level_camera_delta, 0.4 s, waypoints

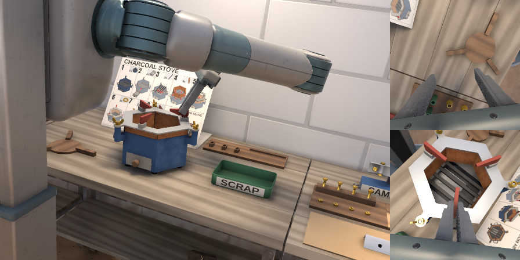R 3 400 1251, -45 89 -5, -14 -2 99, 7. L -438 402 1362, 0 100 0, 14 0 -99, 82. Base. Camera 589, 4 35 94, 99 -11 0

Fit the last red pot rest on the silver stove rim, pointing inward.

R500505501498500501493 L500500500 B500500500
